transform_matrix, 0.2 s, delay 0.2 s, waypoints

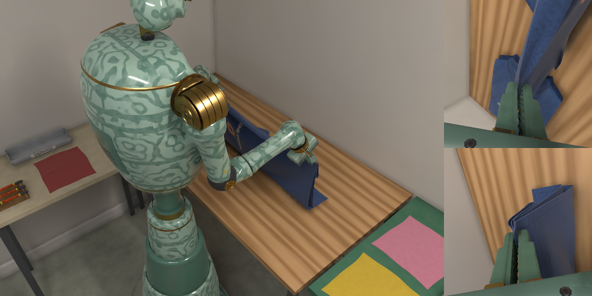R 494 -246 269, 55 -7 -83, -83 -2 -55, 4. L 479 359 266, 53 28 -80, -83 -3 -56, 4. Base. Camera -428 -929 1245, 46 62 -64, 80 -60 -2
right matrix: -0.022 -0.834 0.552 0.494 -0.997 -0.022 -0.073 -0.246 0.073 -0.552 -0.831 0.269; gripper: 0.004
left matrix: 0.175 -0.830 0.530 0.479 -0.961 -0.026 0.276 0.359 -0.216 -0.557 -0.802 0.266; gripper: 0.004
base: 0.000 0.000 0.000

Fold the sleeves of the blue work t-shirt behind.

right matrix: -0.022 -0.835 0.549 0.452 -0.997 -0.023 -0.075 -0.252 0.075 -0.549 -0.832 0.219; gripper: 0.001
left matrix: 0.175 -0.830 0.529 0.429 -0.961 -0.026 0.276 0.360 -0.215 -0.557 -0.802 0.216; gripper: 0.001
base: 0.000 0.000 0.001
